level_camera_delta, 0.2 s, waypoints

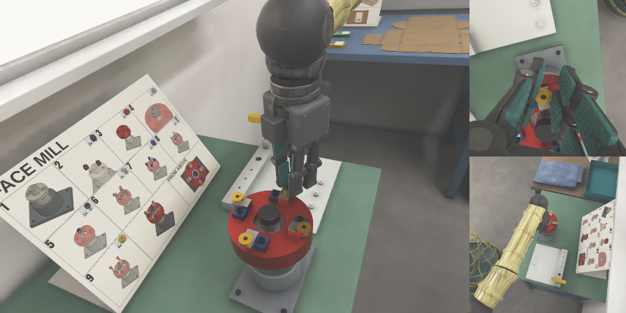R 54 337 367, 0 100 -1, 53 0 -85, 18. Base. Camera 522, -8 61 79, 99 14 0

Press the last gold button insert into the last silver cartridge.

R500505500501501499482 B500500500
